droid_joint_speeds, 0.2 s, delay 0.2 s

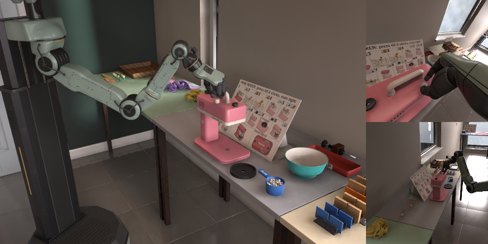R joints -20 54 90 6 -103 27, 743 303 1091, -2 35 -94, 100 6 0, 8, tips 20 37 149, 21 75 150, 8 52 87, -14 48 77. Torso joints 534. Base. Camera 1323 -971 1549, -47 79 -39, 87 50 -3

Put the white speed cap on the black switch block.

[-0.22, 0.15, -0.21, -0.63, -0.12, -0.18, 0.99, -0.001, -0.010, 0.004, 0.001, 0.011, 0.004, 0.001, 0.004, -0.001, 0.000, 0.000, 0.004, 0.000, 0.000, 0.000, 0.00]
